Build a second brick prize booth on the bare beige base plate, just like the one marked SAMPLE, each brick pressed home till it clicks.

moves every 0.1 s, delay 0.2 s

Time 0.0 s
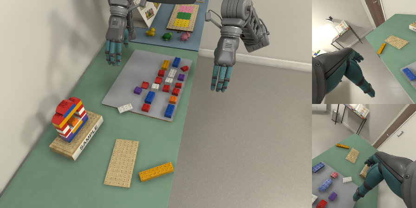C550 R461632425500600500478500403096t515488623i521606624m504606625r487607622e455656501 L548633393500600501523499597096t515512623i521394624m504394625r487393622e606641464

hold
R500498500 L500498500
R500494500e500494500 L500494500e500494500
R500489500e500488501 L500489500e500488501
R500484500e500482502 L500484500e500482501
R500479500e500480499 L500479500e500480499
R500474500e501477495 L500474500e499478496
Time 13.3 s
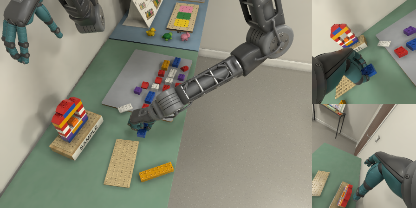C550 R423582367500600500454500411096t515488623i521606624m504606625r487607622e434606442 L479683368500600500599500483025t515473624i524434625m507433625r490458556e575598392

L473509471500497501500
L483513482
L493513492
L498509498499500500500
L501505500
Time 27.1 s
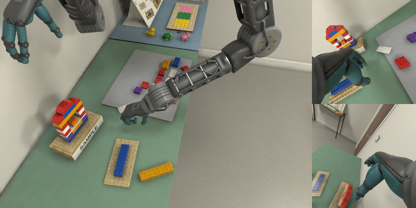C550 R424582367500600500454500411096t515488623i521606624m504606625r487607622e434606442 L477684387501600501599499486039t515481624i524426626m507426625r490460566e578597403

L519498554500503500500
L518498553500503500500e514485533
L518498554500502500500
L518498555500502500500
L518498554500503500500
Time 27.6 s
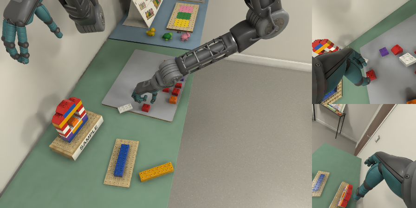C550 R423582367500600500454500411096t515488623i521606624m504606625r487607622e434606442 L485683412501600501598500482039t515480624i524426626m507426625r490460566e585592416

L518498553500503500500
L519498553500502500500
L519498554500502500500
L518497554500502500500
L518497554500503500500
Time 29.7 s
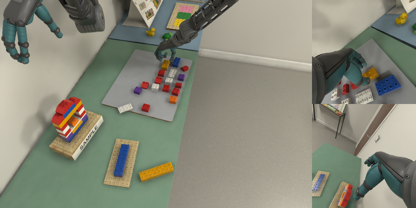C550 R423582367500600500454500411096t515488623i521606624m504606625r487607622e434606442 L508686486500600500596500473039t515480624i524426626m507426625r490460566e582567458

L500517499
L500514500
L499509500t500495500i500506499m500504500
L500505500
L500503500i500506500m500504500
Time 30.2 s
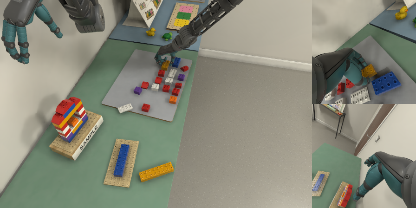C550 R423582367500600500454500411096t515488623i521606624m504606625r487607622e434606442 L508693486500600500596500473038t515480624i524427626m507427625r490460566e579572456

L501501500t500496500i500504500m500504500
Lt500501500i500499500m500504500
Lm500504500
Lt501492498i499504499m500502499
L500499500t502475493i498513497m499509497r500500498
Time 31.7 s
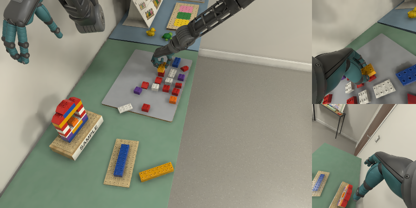C550 R423582367500600500454500411096t515488623i521606624m504606625r487607622e434606442 L502683466500600501597500474025t515473624i523433626m506433625r490459559e587571449

L481499447500498501500
L481499447500498501500r500499498
L482499447500498500500
L482498447500498500500
L482498448500498500500e493517473
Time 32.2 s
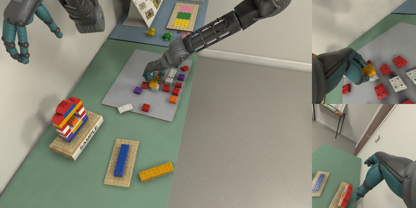C550 R423582367500600500454500411096t515488623i521606624m504606625r487607622e434606441 L492682436500600500597500478025t515473624i523433626m506433625r490457556e589584430

L482499447500498500500e491516474
L481499448500498500500e489516471
L481498447499498500500
L482498447499498500500
L482499448500498500500
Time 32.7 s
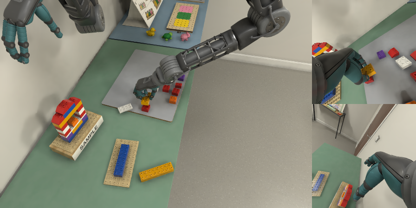C550 R423582367500600500454500411096t515488623i521606624m504606625r487607622e434606441 L483681408500600500598500481025t515473624i523433625m506433625r490457555e585592414

L482499447500498500500
L481498447500498500500
L482498448500498500500e481509472
L482498448500498500500e479508473
L482499448500498501500e478507473
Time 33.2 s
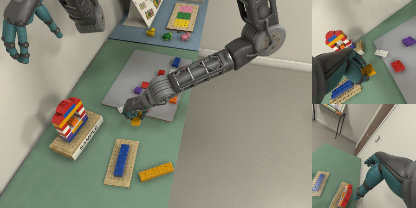C550 R423582367500600500454500411096t515488623i521606624m504606625r487607622e434606441 L475681383500600500599500484025t515473624i523433626m506433625r490457555e579597400

L481499447500498501500
L482500449
L483501452500499500500
L487507461
L491512472
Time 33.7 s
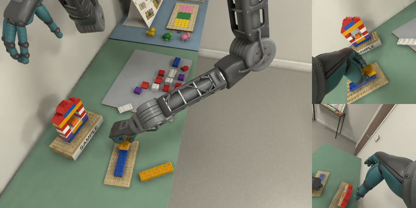C550 R423582367500600500454500411096t515488623i521606624m504606625r487607622e434606442 L466681353500600500599500487025t515473624i523433626m506433625r490457555e565601382

L495513486
L498511495
L500507500
hold
hold
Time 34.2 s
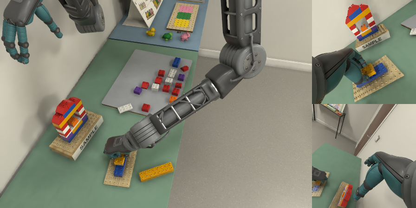C550 R423582367500600500454500411096t515488623i521606624m504606625r487607622e434606442 L463687345500600500599500487025t515473624i523433626m506433625r490457555e558602378

hold
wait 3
L500503500502499500500
L501506500503499500500
L500506500503500500500
L500505500502500500500t506462483
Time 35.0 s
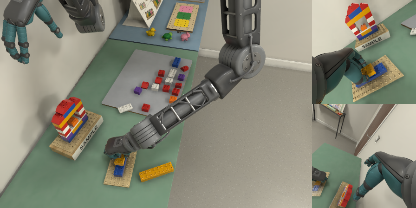C550 R423582367500600500454500411096t515488623i521606624m504606625r487607622e434606442 L463687345500600502599501488025t515473624i523433626m506433625r490457555e558602378

L500504500
L501504500
L501505501
L502507502
L503509502501500500500
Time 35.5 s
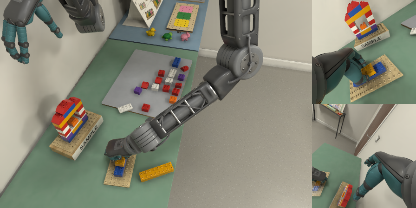C550 R423582367500600500454500411096t515488623i521606624m504606625r487607622e434606442 L463690345499600504599501488025t515473624i523433625m506433625r490457555e556602378

L504511503
L504512503t505461482i498521492
L505513504
hold
L505512504500500499500
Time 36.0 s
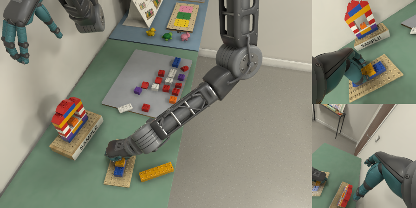C550 R423582366500600500454500411096t515488623i521606624m504606625r487607622e434606442 L463691345498600505599502488025t515473624i524433625m506433625r490457555e556602378

hold
hold
L503506502t502479494i498511498m499510497
L501501501t500499500i500500501m500501500
L500501500t500502500i500498500m500498500
L500500500t500504500i500496500m500496500
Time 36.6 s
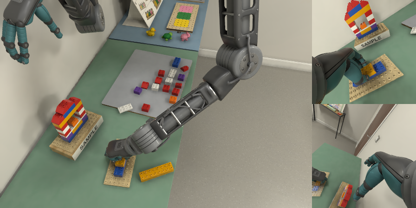C550 R423582367500600500454500411096t515488623i521606624m504606625r487607622e434606442 L463690345499600504599502488026t515474624i525433625m506433625r490457555e556602378

L501495501t500507500i500493499m500493500r500501503
L501489503i499493500m500493500r500502506
L502484512t500503500i499497500m500498500r500502508
L503481524500501500500i499500500r500502506
L505485540500503500500t500499500r500501505
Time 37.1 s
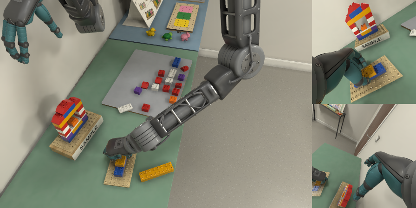C550 R423582367500600500454500411096t515488623i521606624m504606625r487607622e434606441 L464686347499600505599501488042t515482624i524425625m507425625r490459561e559602378

L506492550499504500500
L507497555499505500500e518501527
L507498556499505500500
L507498555500505500500
L507498555499505500500
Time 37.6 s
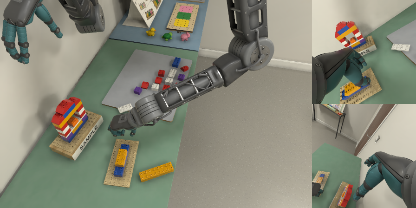C550 R423582367500600500454500411096t515488623i521606624m504606625r487607622e434606441 L466682372499600503598501481039t515481624i524426625m507427625r490460566e568601390

L507499555499506500500
L507499556499506500500
L507498555500506499500
L507498555500505499500e507496531
L507498555499505500500e506495532
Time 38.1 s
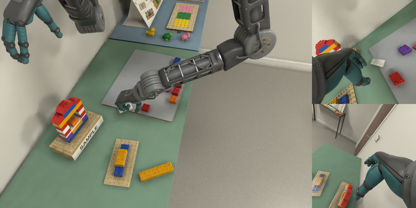C550 R423582367500600500454500411096t515488623i521606624m504606625r487607622e434606441 L469680401500600502596500471039t515481624i524426625m507427625r490460566e574600403

L508499556499505500500e506493531
L507500553499505500500e504493529
L506502550499504500500
L505507541500503500500
L504512530
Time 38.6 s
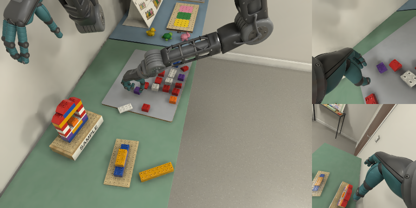C550 R423582367500600500454500411096t515488623i521606624m504606625r487607622e434606442 L472680429500600500593500464039t515481624i524426625m507427625r490460566e576597420

L502513515
L501511506
L501507500
hold
L500500500
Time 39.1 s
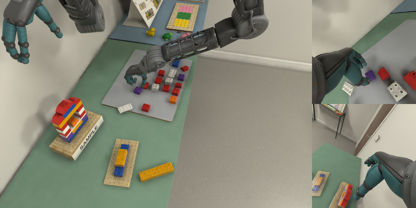C550 R423582367500600500454500411096t515488623i521606624m504606625r487607622e434606442 L473685437500600500593500462039t515481624i524426625m507427625r490460566e574596423

hold
L500501500
L500505500
L500509500500501500500
L500514500
L500517499
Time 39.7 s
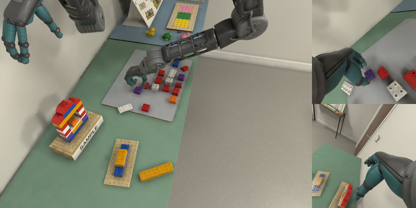C550 R423582367500600500454500411096t515488623i521606624m504606625r487607622e434606442 L473687437500600500593500462039t515481624i524426625m507427625r490460566e574597423

L500514500
L500509500t500496500i500505500m500504500
L500505500
Lt500496500i500505500m500504500
Lt500496500i500505500m500504500
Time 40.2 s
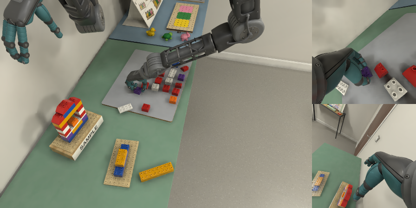C550 R423582367500600500454500411096t515488623i521606624m504606625r487607622e434606442 L473693437500600500592500462034t515478624i524430625m507429625r490460566e571599421

Li500505500m500504500
Lt500501500i500502500m500504500
Lt500492498i499503499m500503499
Lt502476493i498510497m499509496r500499498
L501495500t504461485i498517494m499515493r500500497
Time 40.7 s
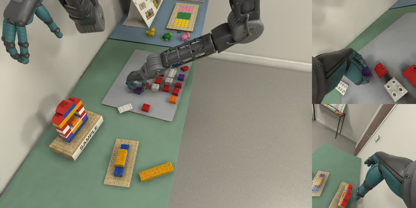C550 R423582367500600500454500411096t515488623i521606624m504606625r487607622e434606442 L473693437500600500592500462029t515477624i524433625m507433625r490460566e571599421

L500488499t505460483i498520493m499518492
L499479493i498521493m499519492r500500497
L498475484499499500500i497522492r500500497
L496479468499498500500
L494486455500496500500r500499497e503502481
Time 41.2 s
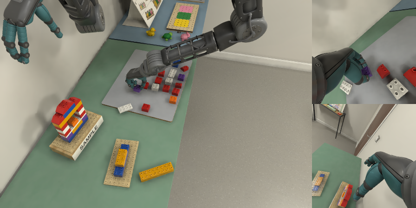C550 R423582367500600500454500411096t515488623i521606624m504606625r487607622e434606442 L473686434500600500593500462025t515474624i524434625m506433625r490460561e574597420

L492491445500495500500e500504476
L492494444500494500500e498505475
L492496443500494500500t504461482r500499498e496505473
L493496444500494500500e495504474
L493496444500494500500
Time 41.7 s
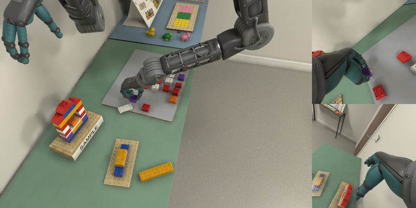C550 R423582367500600500454500411096t515488623i521606624m504606625r487607622e434606442 L470681407500600500596500471025t515474624i524434625m506433625r490458558e574599408

L493496444500493500500m499520491r500499498
L492496443500493500500
L492496444500494500500
L493497445500494500500
L493499448500495500500
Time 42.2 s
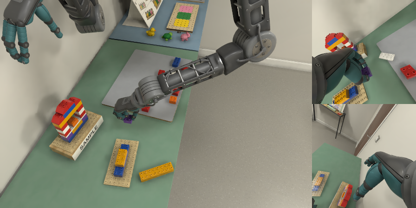C550 R423582367500600500454500411096t515488623i521606624m504606625r487607622e434606442 L467679378500600500598500482025t515474624i524434625m505433625r490457555e571601394

L494505457500497500500e487502482
L496510468499498500500
L498512483
L499511494
L500507499
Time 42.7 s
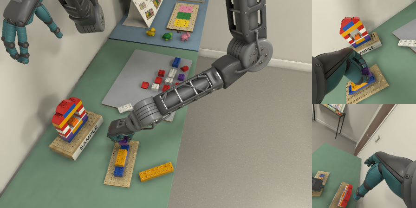C550 R423582367500600500454500411096t515488623i521606624m504606625r487607622e434606441 L465682358500600500599500487025t515474624i524434625m505433625r490457555e565602385

hold
hold
hold
L500500501
hold
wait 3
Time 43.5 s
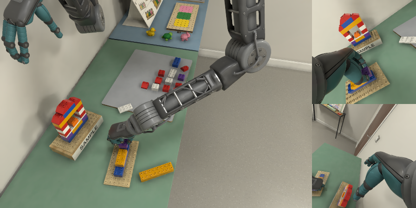C550 R423582367500600500454500411096t515488623i521606624m504606625r487607622e434606441 L465684358500600499599500487025t515474624i524434625m505433625r490457555e564602385

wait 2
L500503499501500501500
L500506499
L500509499501500501500
L499510499502500501500
L500508499
L500505500
L500503501
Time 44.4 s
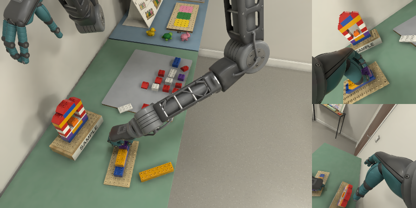C550 R423582367500600500454500411096t515488623i521606624m504606625r487607622e434606441 L465688357499600502599502487025t515474624i524434625m505433625r490457555e562602384

L500503500
L501505500
L502508501
L503509501
L503509501
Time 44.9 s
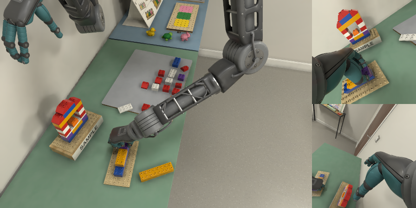C550 R423582367500600500454500411096t515488623i521606624m504606625r487607622e434606441 L465689357498600502599502487025t515474624i524434625m505433625r490457555e562602384

hold
hold
L502504501t503470489i498516495m500515494
L501501500t501489498i499506499m500505499
L500501500t500501500i500499500m500499500
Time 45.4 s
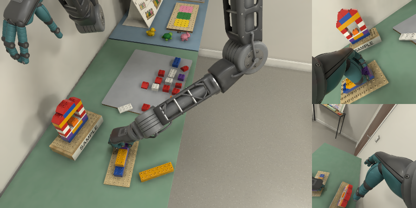C550 R423582367500600500454500411096t515488623i521606624m504606625r487607622e434606442 L465690357498600502599502487025t515474624i524434625m505433625r490457555e562602384

L500500500t500503500i500497500m500497500
L501495500t500504500i500495500m500495500
L502488502t500507500i500493500m500492500r500502505
L508483511t500505500i500495500m500495500r500501505
L515482524500501500500t500502500i500498500m501498500r500501505
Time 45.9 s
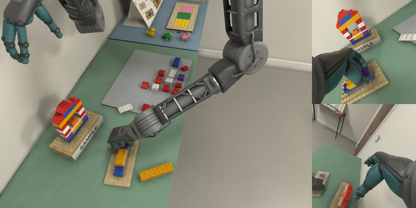C550 R423582367500600500454500411096t515488623i521606624m504606625r487607622e434606441 L465687358499600502599502487036t515479624i524428626m505428625r490458556e563602384

L524487537r500501506
L528493544500502500500
L531497548500503500500t500499500r500501504e532487526
L531499549500503500500
L531499549500503500500r500500501
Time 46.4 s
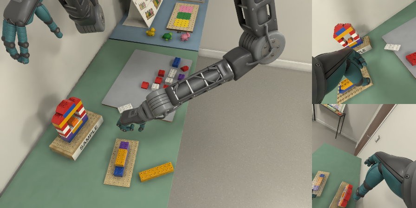C550 R423582367500600500454500411096t515488623i521606624m504606625r487607622e434606441 L476681377499600502599502485040t515481624i524426626m506426625r490460565e578597394

L531499548500503499500
L531499548500503499500
L531500548500503500500
L531500548499503500500
L531499548499503500500e519479527
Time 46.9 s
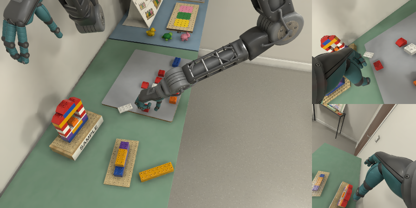C550 R423582367500600500454500411096t515488623i521606624m504606625r487607622e434606442 L492681403499600501598501479039t515480624i524426626m506426625r490460566e592587406

L531499549500503500500
L532500548500503499500
L531499547
L531499549500502500500
L531499549500503500500
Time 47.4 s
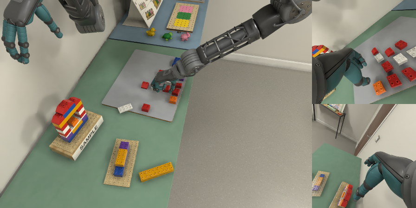C550 R423582367500600500454500411096t515488623i521606624m504606625r487607622e434606441 L508680428500600501597501475039t515480624i524426626m506426625r490460566e600576419

L532500548500503499500
L530500547500503500500
L529502545
L524507537499501500500
L518512528
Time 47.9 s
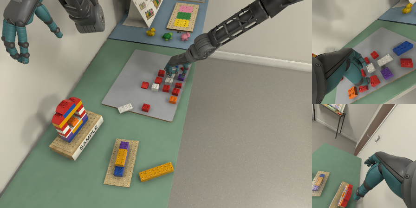C550 R423582367500600500454500411096t515488623i521606624m504606625r487607622e434606441 L522679451499600500596501471039t515480624i524426626m506426625r490460566e604567428

L509514515
L503512504
L500507499
hold
hold
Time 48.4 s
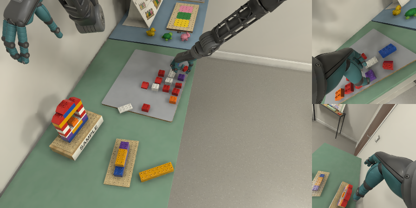C550 R423582367500600500454500411096t515488623i521606624m504606625r487607622e434606441 L527685461499600499595500470039t515480624i524426626m506426625r490460566e602566434

hold
L500504500
L501509501
L501515501501501500500
L500517500
L500514499
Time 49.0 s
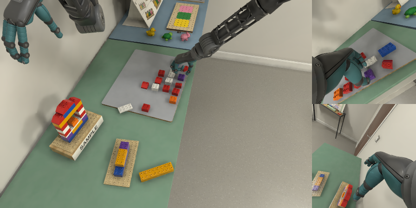C550 R423582367500600500454500411096t515488623i521606624m504606625r487607622e434606441 L528687461500600500595500470039t515480624i524426626m506426625r490460566e601567434

L500509501t500496500i500506500m500505500
L500505500
Lt500496500i500506500m500505500
L500501500t500497500i500506500m500505500
Lt500497500i500506500m500505500
